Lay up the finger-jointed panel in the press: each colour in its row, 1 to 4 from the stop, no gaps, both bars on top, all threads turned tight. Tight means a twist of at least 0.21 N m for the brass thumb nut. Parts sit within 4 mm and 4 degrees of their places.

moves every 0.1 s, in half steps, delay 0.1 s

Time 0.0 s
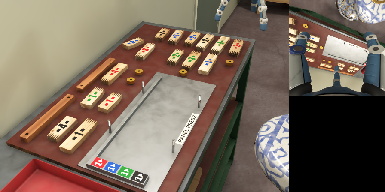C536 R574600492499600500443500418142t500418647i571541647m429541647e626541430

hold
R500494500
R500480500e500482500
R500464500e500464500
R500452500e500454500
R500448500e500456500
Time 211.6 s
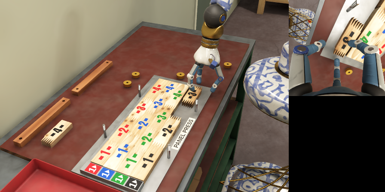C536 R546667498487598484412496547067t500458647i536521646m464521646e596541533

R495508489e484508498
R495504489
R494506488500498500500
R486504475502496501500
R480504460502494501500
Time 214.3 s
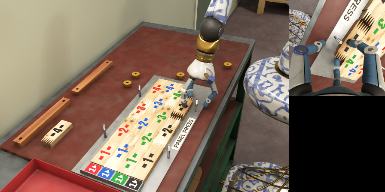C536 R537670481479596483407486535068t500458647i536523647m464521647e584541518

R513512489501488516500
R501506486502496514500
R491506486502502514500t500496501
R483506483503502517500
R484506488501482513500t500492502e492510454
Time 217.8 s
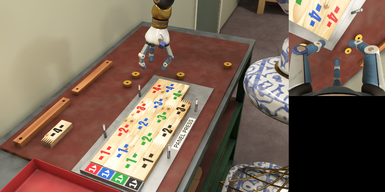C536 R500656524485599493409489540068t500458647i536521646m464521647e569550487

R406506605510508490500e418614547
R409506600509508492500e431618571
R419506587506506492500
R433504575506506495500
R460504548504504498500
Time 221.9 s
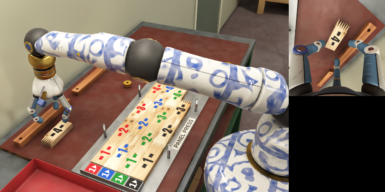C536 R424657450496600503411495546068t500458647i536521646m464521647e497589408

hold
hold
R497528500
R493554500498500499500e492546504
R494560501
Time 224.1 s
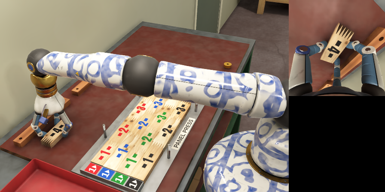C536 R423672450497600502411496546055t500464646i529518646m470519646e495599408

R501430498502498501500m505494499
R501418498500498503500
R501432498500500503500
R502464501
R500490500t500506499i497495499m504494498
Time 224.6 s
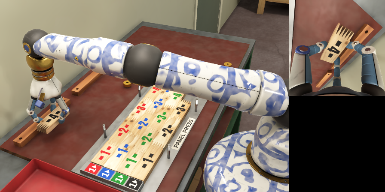C536 R423656449495600502411494545054t500464646i529518646m471518646e496591407

hold
hold
R543500519
R590498536
R620496543
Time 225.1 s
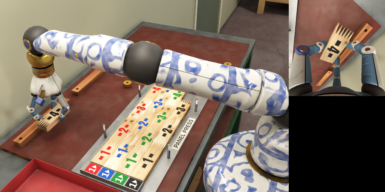C536 R423655450495600502411494545054t500463647i529517646m471517646e497588405

R624498547
R627498551500500497500e532432491
R627496551
R627498551i498496499m503494499
R627498551
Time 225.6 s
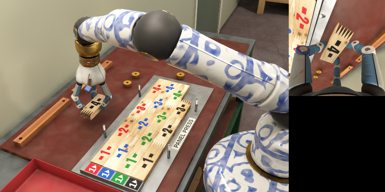C536 R457655463494600502411494545054t500463647i529517646m471517646e504568398

R627498551
R628498552500500497500
R628498552
R627498551
R625496549500500497500
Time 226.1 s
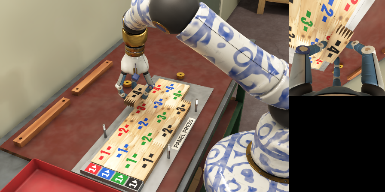C536 R490655476494600501411494545054t500463647i529517646m470517646e512557404

R624498551e534478552
R624498551500500497500
R624498551
R625498549
R619504548500500497500
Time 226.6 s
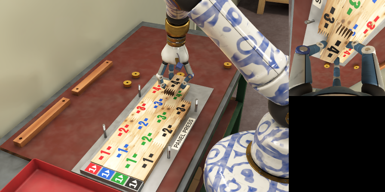C536 R522655489495600501411495545054t500463647i529517646m470517646e521552418

R588530535
R550558519
R520564507
R506554502
R500542500
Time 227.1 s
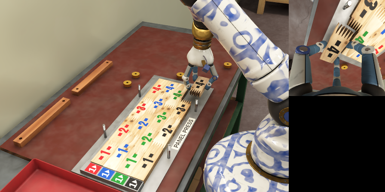C536 R542664496496600500411496545054t500463647i529517646m470517646e525556431

R498534499
R500520500
hold
hold
hold
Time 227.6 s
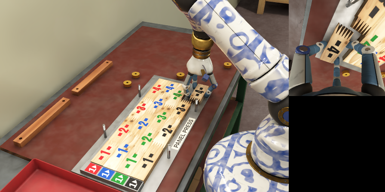C536 R542671496496600501411496545054t500463647i529517646m470517646e524559434

R500500500502500504500t500504499i499498499m502497499
R501498498502500507500t500501500i499500500m500500501
R503494500508500513500t500499500i501500500m499501500
R503490500512500521500t500498500i502500500m498500500
R504488498512500524500t500498500i503501500m498500500
R503490500512500521500i502501500
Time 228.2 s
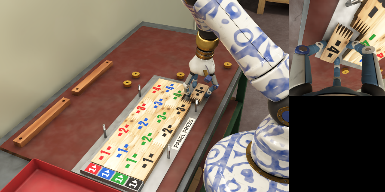C536 R542671496490599505411489545056t500462647i529518646m470518647e528555435

R490492503508500516500t500499500
R481494509505500514500i502501500m498501500
R476496512505500511500t500501500
R479496512506500509500t500501500
R485498507
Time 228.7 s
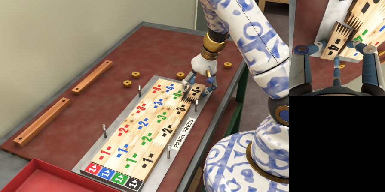C536 R539668498474596513415470543061t500460647i532519646m467518647e535551436

R493498502500500503500
hold
R500500500
R502500501t500499500i503501500m498502500
R515498503491492498500t500498500m497502500
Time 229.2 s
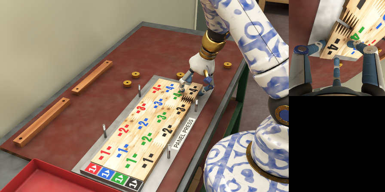C536 R537668499471595514415468542063t500459647i533519646m466519647e536550436

R530494507481484499500
R543490512474478498500t500499500
R548490513472474497500i501501501
R545492510474476498500t500501500
R534496508478482499500
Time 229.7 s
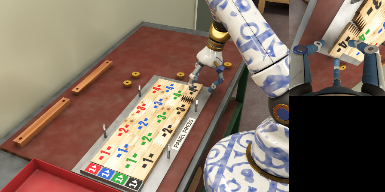C536 R546666501472596492408476533068t500457647i536521647m464521647e538556445

R521512505487490501500
R507528500
R499526492501500506500
R492514484503502512500
R491508481502502514500
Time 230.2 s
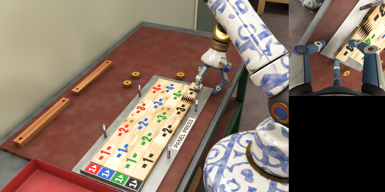C536 R549670500471594483407476528068t500459647i536521647m464521647e540562452

R491510481502498514500
R490512483500476510500t500497501e516500509
R490512483498454506500t500495501
R491510486499444504500t500493502
R491510486499448504500t500492502
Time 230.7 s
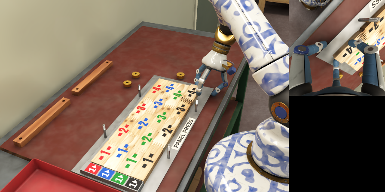C536 R548670496468592477405470509067t500463645i536521647m459519647e543560453

R493510490498466503500t500491502m505502500
R494512495498484503500t500491502m506502500
Rt500490502m508503500
Rt500489502m509504500
R494510498499500502500t500497502i497498499m509506500
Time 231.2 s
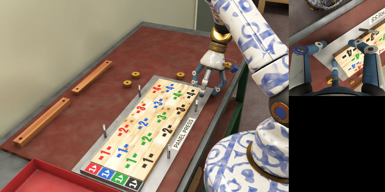C536 R548670495473592471405469491068t500462645i536521647m457516646e542562453

R495508506499514502500t500502502i495497500m512503501
R497506515497530500500t500503501m513501500
R497504520498538499500i496498500m507501500
R498500523498540499500
R501496523497540500500t500505499i493496498m506497498
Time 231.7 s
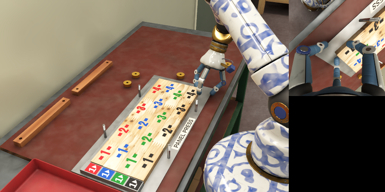C536 R548670498469592476405472512056t500466646i531518647m468518647e542562454

R503490522497538500500t500510497i488493496m512494496
R502462514498524499500t500512497i486492496m514492496
R492432504t500499501i505503502m497502502
R463426490503502500500i509505503
R428440480504504501500t500492502
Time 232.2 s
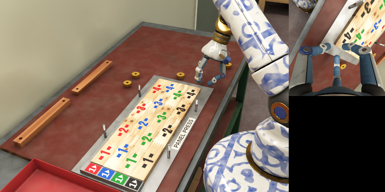C536 R548663502466592482410473533035t500473645i520512644m478513644e543559451

R398468470506504499500
R383490464506504499500
R377500464506504499500
R376502463508506499500
R376502463508506499500
